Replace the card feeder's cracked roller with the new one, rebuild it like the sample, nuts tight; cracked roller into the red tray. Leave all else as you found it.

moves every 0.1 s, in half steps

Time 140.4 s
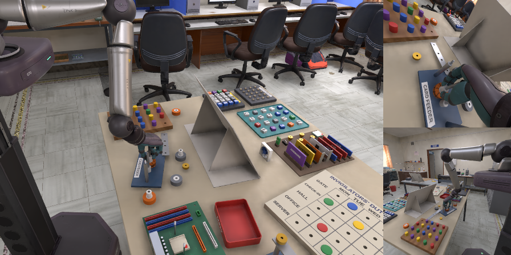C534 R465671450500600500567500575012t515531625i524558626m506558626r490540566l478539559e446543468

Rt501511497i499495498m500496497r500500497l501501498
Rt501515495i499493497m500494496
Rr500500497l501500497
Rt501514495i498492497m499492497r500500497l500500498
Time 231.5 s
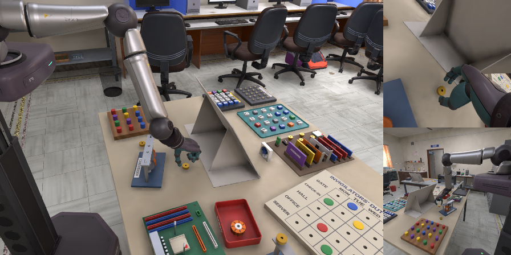C534 R500676450500600500582500557040t515519624i523575625m506575625r490540566l479539559e447551465

R497532497t500505500m500496500
R497524497501500498500t500504500i500496500m500496500
R499514497t500504500m500496500
Rt500504500i500496500m500496500
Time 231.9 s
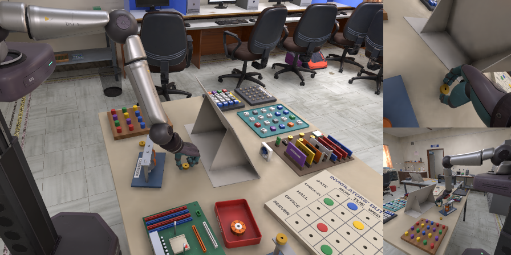C534 R500681449500600500582500557029t515525625i523570625m506569625r490540566l479539559e447555464

Rt500505500i500496500m500496500
Rt500505500m500496500
Rt500505500i500496500m500496500
Rt500500499i500496500m500501500
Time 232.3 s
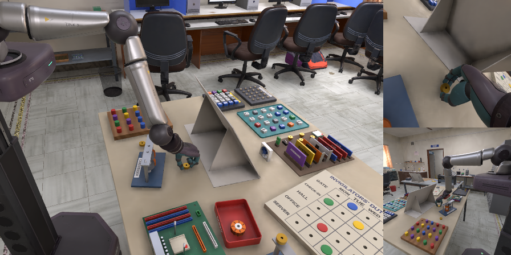C534 R500681449500600500582500557022t515528625i523566625m506566626r490540566l479539559e447555464

Rt500504499i500499500m500498499
Rt501510497i500498499m500496498r500500498l500500498
R498488499t501512497m500495498r500500497l501500497
R498478499i499497499
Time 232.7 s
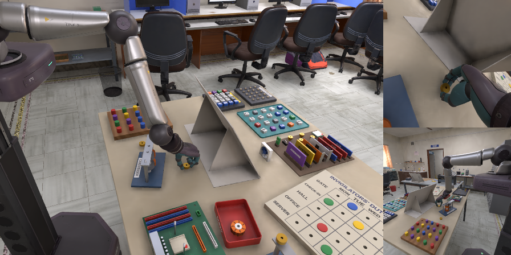C534 R500681449500600500582500557021t515530624i524566625m506566625r490540564l479539558e447555464

R498464499i499496499r500500497l501501497
R497458497r500500497
R497460497l500500498
R497466497r500500497l500500498
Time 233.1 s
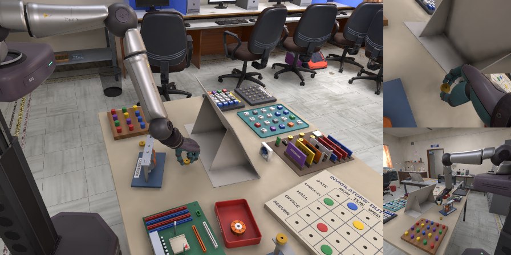C534 R500675449500600500582500557020t515530624i523566625m506566625r490540561l479540555e447549465

hold
R498490499r500501497l500501498
hold
hold
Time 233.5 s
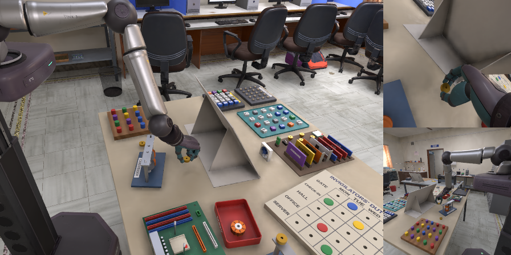C534 R500672449500600500582500557020t515530624i523566625m506566625r490541558l479540552e447547466

R499480497500484500500t500509498r500501498l500501499
R497460497500464500500
R492430493500438500500
R482412487500418500500
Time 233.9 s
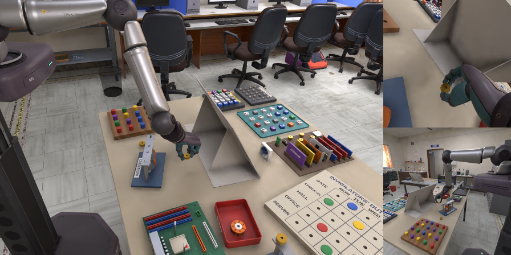C534 R500667449500600500571500571021t515530624i523566625m506566625r490542556l478541551e447544464

R468406477500406500500
R453410467499402502500t501511497i499495499m500494498r500501500e503474486
R435426456501400503500t501513497i499494499m500493498
R421444449501400503500t501514496i499494498
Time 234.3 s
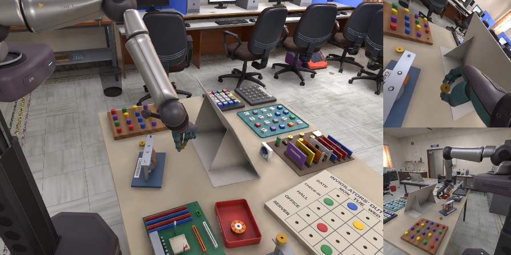C534 R494652445501600500522500597020t515530624i523565625m506566625r490543556l478541551e448539462

R413466441501400503500
R409482440501400503500t501513496m500492497
R406492439501400503500
R407498439501402503500
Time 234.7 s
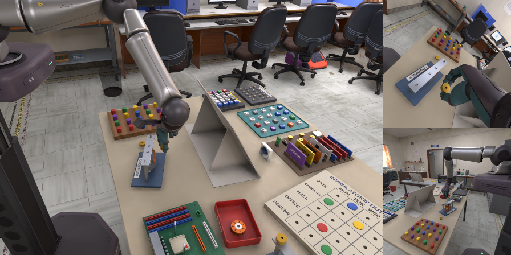C534 R479648435500600500465500594020t515530624i523565625m507566625r490543556l478541551e448540461

R415504447499412502500
R430510454499428502500
R452512469499450502500
R472514483499468502500
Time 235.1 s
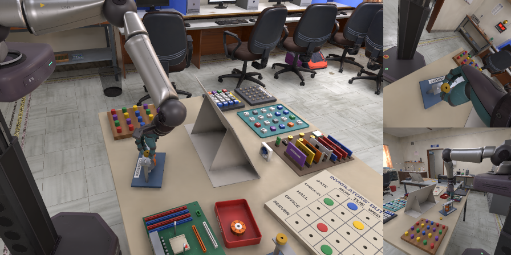C534 R467649427500600500427500569020t515530624i523565625m507566625r490543556l478541551e447543464

Rt501509498i500497499m499494498
hold
R499500497500498500500
hold
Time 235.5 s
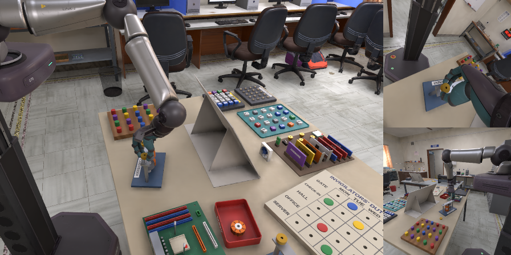C534 R465650427499600500423500563020t516530624i524566625m506565625r490543556l478541551e447544465

hold
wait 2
R496500499501500498500
R496504499503500497500
R496508499
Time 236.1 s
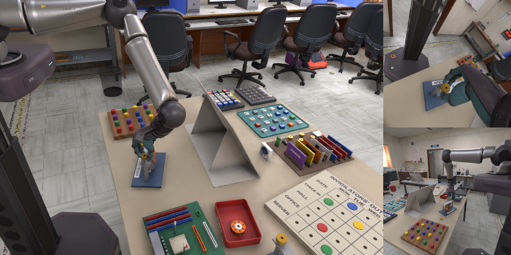C534 R465651427500600500423500563020t516530625i524566625m506565625r490543556l478541551e447544465

R497510497
R497510497501500498500
R499510497
R498508499
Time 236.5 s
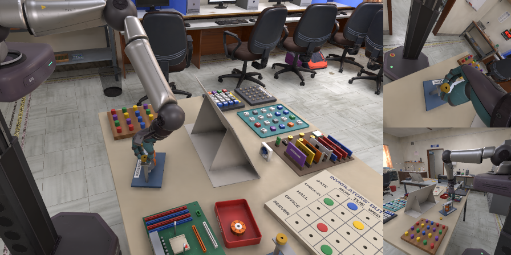C534 R465653426501600501423500563020t516530625i524566625m506565625r490543556l478541551e447545465

hold
hold
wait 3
R499498497499502502500
R499498497499514502500
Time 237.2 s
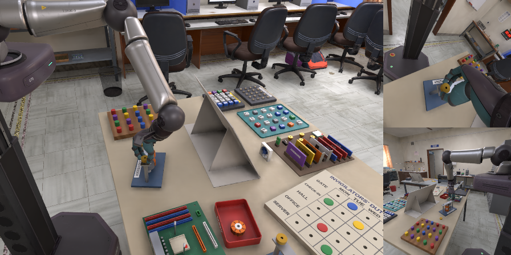C534 R465653427501600501423500564020t516530625i524565625m506565625r490543556l478541551e447546464

R497498497499530502500t499509498
R497498497500552500500
R496498499500572500500e507482475
R496498499500590500500
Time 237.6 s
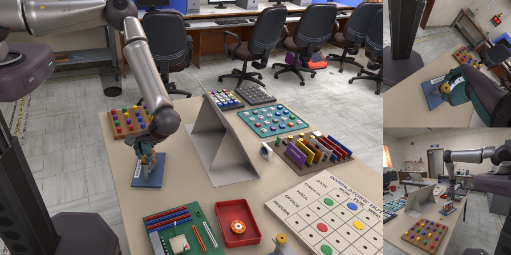C534 R465653426500600500442500581020t514530625i524565624m506566625r490543556l478541551e449544461

R496498499500598500500t502511497i499496500
R496498499500596500500m500493497
R496498499501588498500i499496499
R496498499501570498500t502509497i500497499m500494498
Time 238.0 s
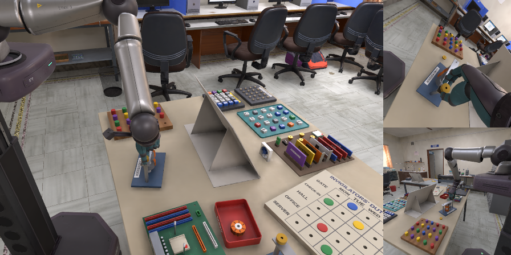C534 R465653426500600500494500600020t514530625i523565625m506566625r490543556l478541551e450539456

R496498499501550498500
R497498497500528500500
Rt502510497i499496499m500493497
Rt502509498i499497499
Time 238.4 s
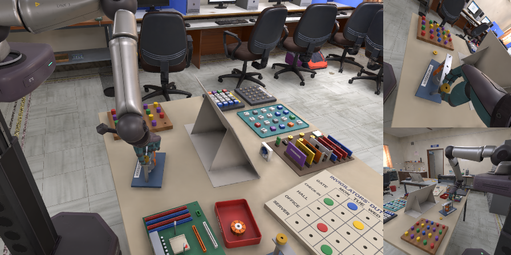C534 R465653426500600500516500599020t515531624i524565625m506566625r490543556l478541551e450536454

Rt502510497i499496499
Rt502511497m500492497
Rt502513497i499495499
R498498499t501506499i500497500m500496499
R499496502t500499500i500499500m499500500
Rt500497500i500502500m500502500
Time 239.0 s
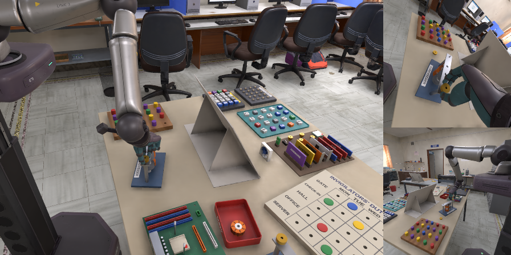C534 R465653427500600500517500599022t515529624i524565625m506567625r490543556l478541551e450536454

R499496502t500496500i500505500m500504500
Rt500493500i500508500m500506500r500499502l500499501
Ri500505500m500504500r500499504l500499504
Rl500499503
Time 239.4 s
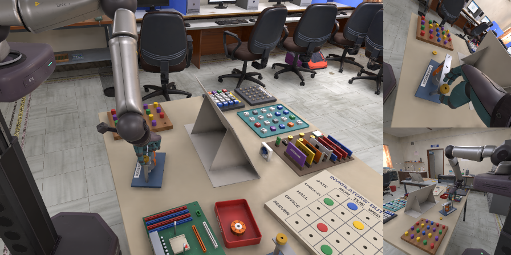C534 R465653427500600500517500599034t515522624i524572625m506572625r490542559l478540554e450536455

Rr500499506l501499505
Rl501499504
Rr500499505l501499504
R497500503r500500502
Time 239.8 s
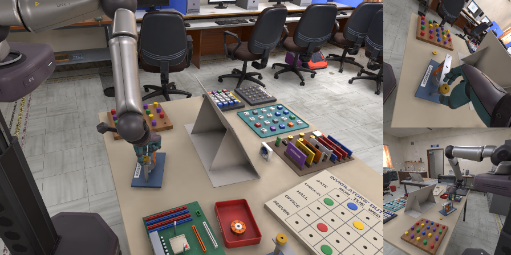C534 R465653427500600500517500599035t515522624i524572625m506572625r490540565l479539559e450536455

R484500520r500500502
R475500538
R478498552
R494498555
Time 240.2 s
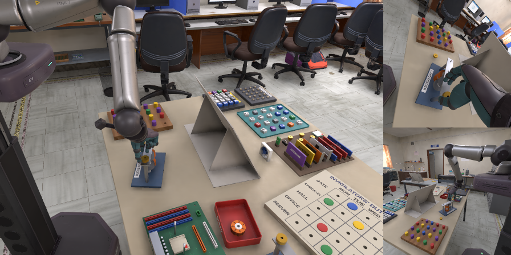C534 R462653433500600500517500599039t516518625i524572625m506572625r490541566l479539559e448534458

R518498548
R537498531t498504499
R547500505t496505499
R548500482
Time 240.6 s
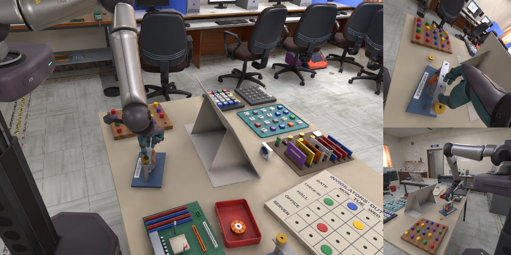C534 R467653438500600500517500599032t518525624i524572625m506572625r490541566l479539559e447533461

R529500457t493500500
R507500447
R480500452t497495501
R461500466t500494501
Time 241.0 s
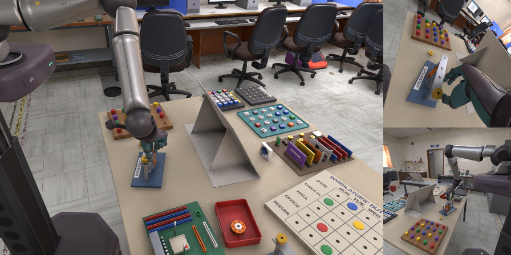C534 R469653431500600500516500599032t510525624i524572625m506572625r490541566l479539559e449535457

R450500492t502493501
R450500513t505495501
R467500537t507499501
R488500549t508504500
